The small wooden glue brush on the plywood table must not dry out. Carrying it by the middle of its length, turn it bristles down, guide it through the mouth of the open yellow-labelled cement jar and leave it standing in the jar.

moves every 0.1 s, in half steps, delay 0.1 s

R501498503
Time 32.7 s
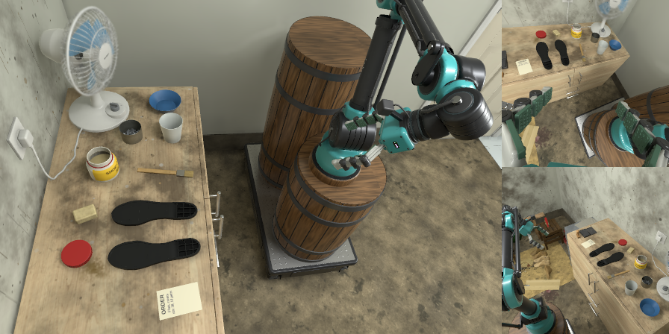C552 R573642381440575529539496592116

R486502507499500497500
R461506513497498492500
R436512522498496486500
R415520528497494483500
R407526531496494480500
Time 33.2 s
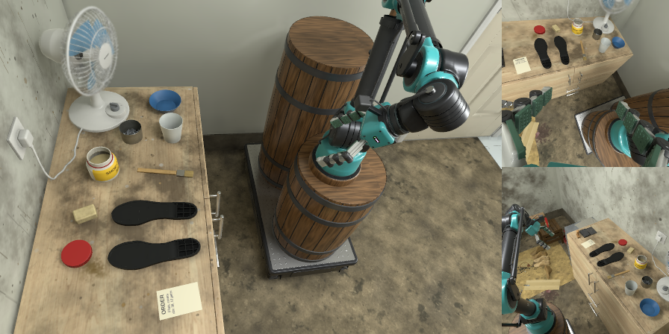C552 R563644384446580527537494593116

R407528533496494480500
R407530533495494482500
R407532533494494484500
R407534531494494484500
R408536529496494485500
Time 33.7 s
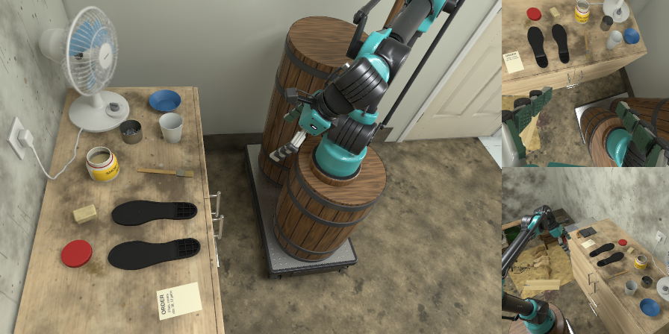C552 R537653393460590520530492595116

R408538529497494483500
R408540529497494483460
R410544530497494483460
R413546529497494483460
R413548529497494483500
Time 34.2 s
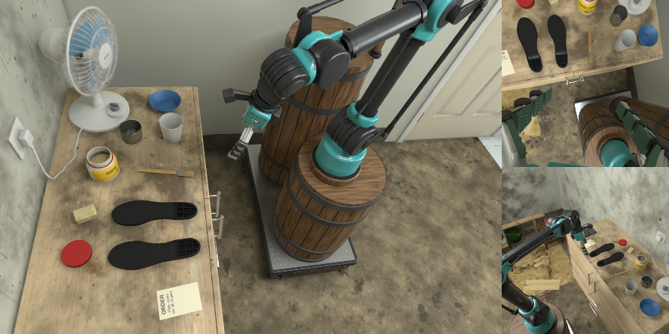C552 R512665401475596514524492597115

R414550530497496483460
R417550529497496483460
R418552527495494482460
R421556526495494482465
R422558527497494481500
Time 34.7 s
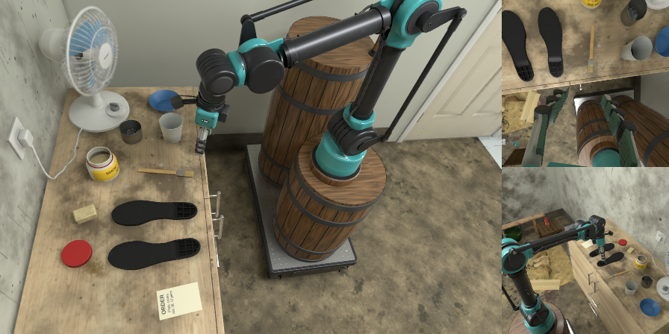C552 R489680408492599508517493598060

R425560526497494481500
R428564525496494480500
R430568524495494478500
R433572523495494478500
R440578521495494478500
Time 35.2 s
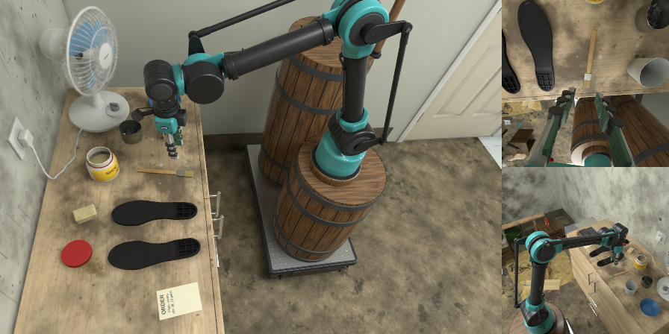C552 R469698415511599504510495599040

R448582518495494476500
R459580514495492476500
R470576513495492476500
R483562508496494480500
R492548503496496485500
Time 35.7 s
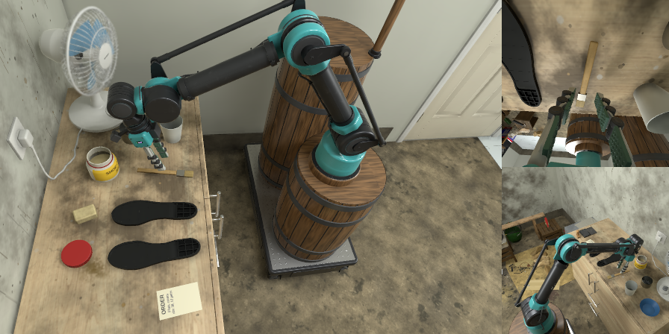C552 R457721419533594500503499600040

R499528502498498490500
R499510502
hold
hold
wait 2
R504494502
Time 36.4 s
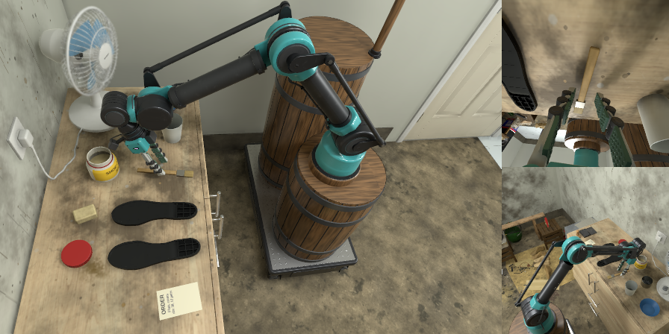C552 R456726420538592500501500600040

hold
hold
R502498501
R501506498
R500514496
R500516496
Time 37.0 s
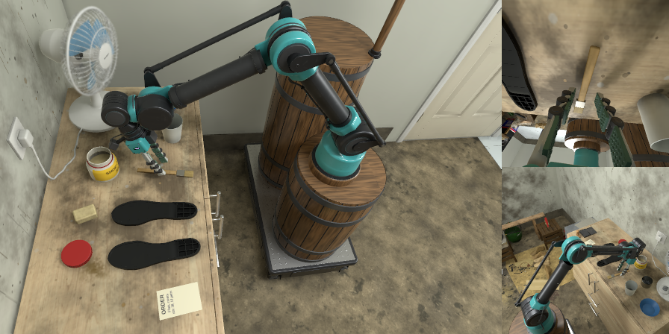C552 R456726419538592500501500600040

R501514498500500500460
R502510501
R502504501
R502500501
hold
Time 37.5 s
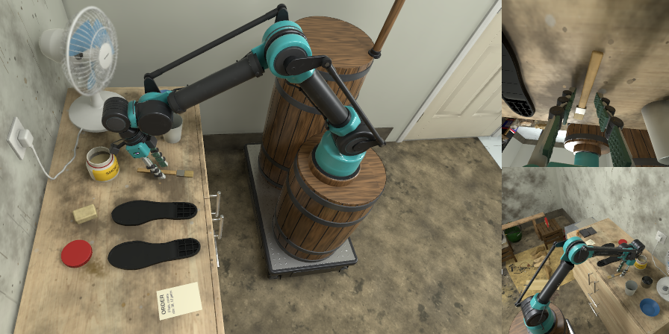C552 R456730419538592500501500600035

hold
hold
hold
hold
R500472500499500506500
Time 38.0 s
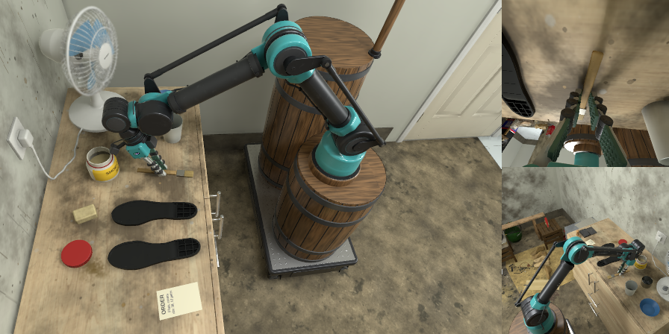C552 R456731419538592500501500600015

R496444500498500514500
R489424500498498525500
R481416498496496533500
R473414497496494538500
R464418497496494538500
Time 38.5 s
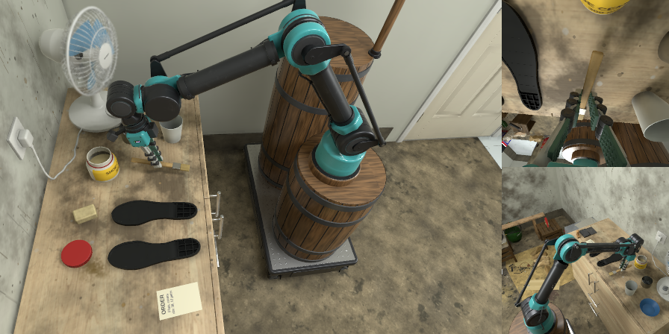C552 R453716418523597499500502600015

R456422496495496540500
R451426496497496540500
R447432496497496540500
R444438497495496540500
R443444496495496540500
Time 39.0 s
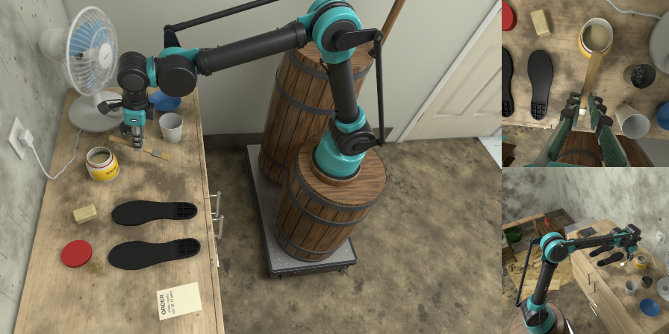C552 R441696417488599497495503600015

R440448497497494540500
R440456497497494540500
R442462498495496541500
R444468497495496541500
R448474499497496540500
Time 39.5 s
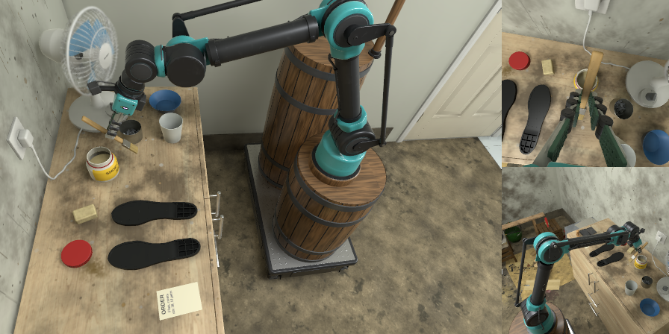C552 R425684417454589492489503599015

R454480499497496540500
R459486499495496540500
R467494501495496535500
R475500502498496530500
R486502502498496523500
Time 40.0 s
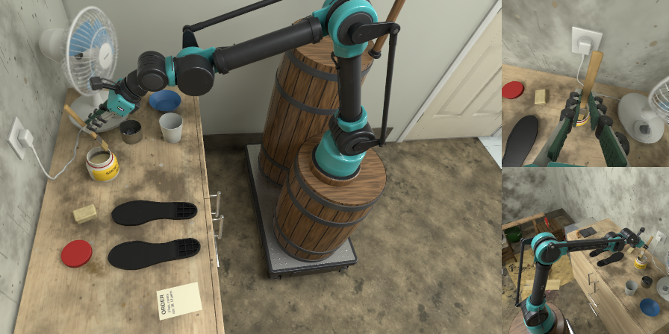C552 R412680416427567488485501599015

R493502501499498517500
R497500501500500511500
hold
hold
R504514500499500502500
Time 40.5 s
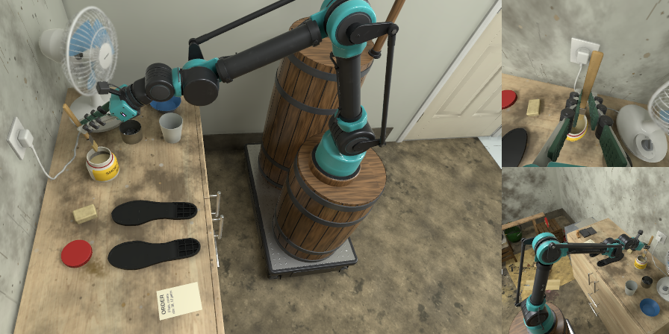C552 R410681416419557486483500599015

R506532496498500504500
R504544495499500506500
R502552496499500506500
R501558498498498505500
R500558500498498505500
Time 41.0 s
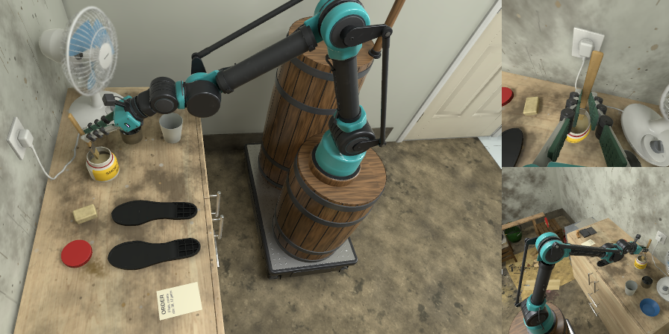C552 R410691415416553486483500599015

R499552502499500506500
R500546500500500504500
R500536500500500504500
R502526501
R502518501499500502500
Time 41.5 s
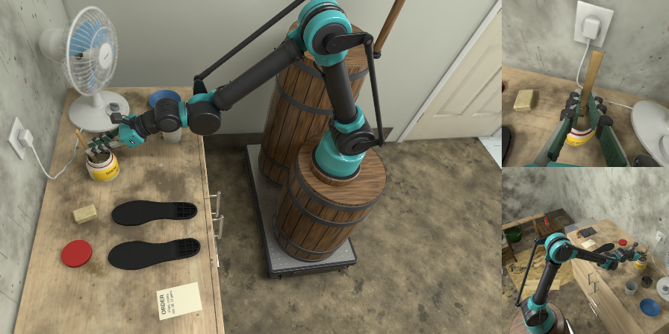C552 R410705415413548485482499598015

R502512501
R501506503
R501502503
hold
hold
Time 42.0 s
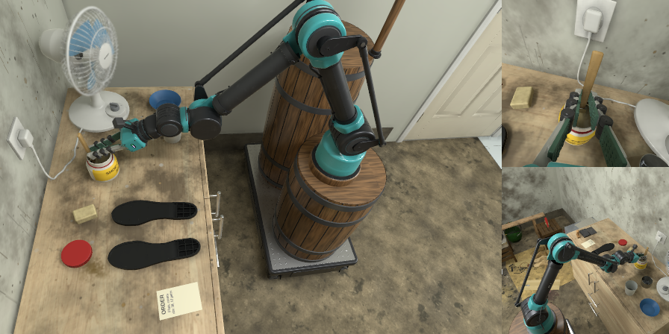C552 R410709415413546484482500598015

R500500500501500498521
hold
hold
hold
hold
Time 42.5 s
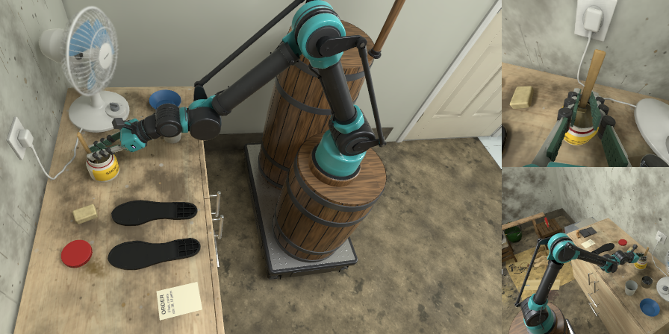C552 R410709415413547485482500598026

hold
R510492502500500500524
R524484506
R543472511
R564458513
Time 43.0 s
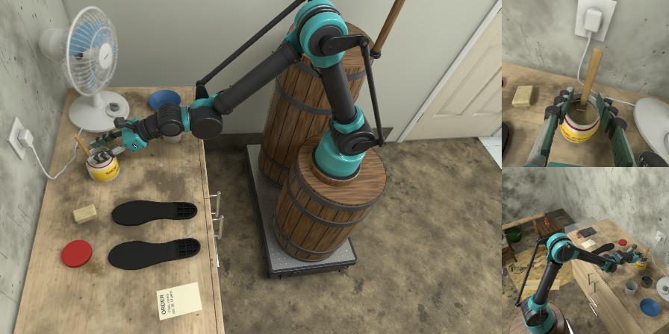C552 R412708415413547485482500598053

R574448516
R572444515
R564446513
R556452512
R544458509
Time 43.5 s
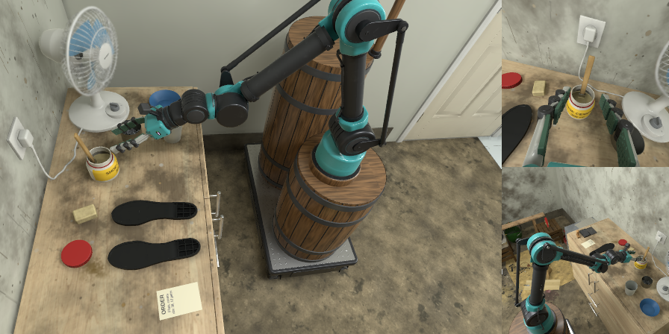C552 R430695419413547485482500598060

R532468506
R520478505
hold
hold
hold
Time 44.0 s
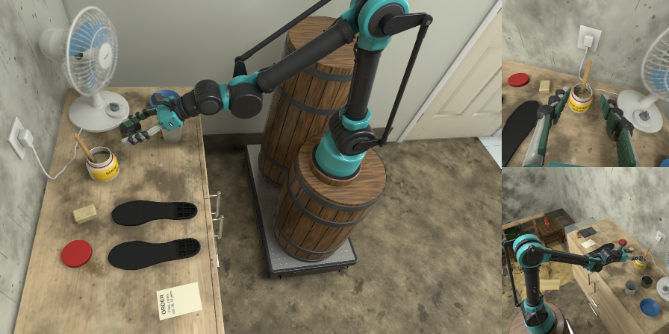C552 R437688420413547485482500598060

hold
hold
hold
hold
hold
